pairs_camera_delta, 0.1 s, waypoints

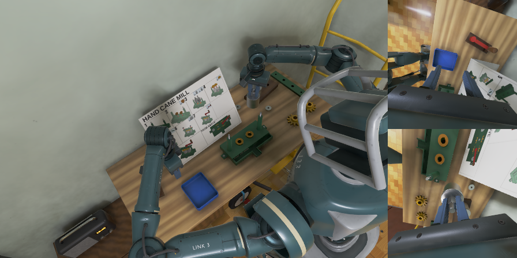R 258 -156 1110, 14 56 82, -89 -29 35, 18. L -73 139 891, 14 56 82, -60 -61 52, 52. Base. Camera 1053, -14 -56 -82

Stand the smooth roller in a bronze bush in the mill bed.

R: position x=-49 y=+113 z=-24 rotation rx=-0.1 ry=+0.5 rz=+0.1 grip=-18 | L: position x=+1 y=+0 z=+0 rotation rx=+0.0 ry=+0.5 rz=+0.7 | base forward=+0 left=+0 turn_left=+0.0
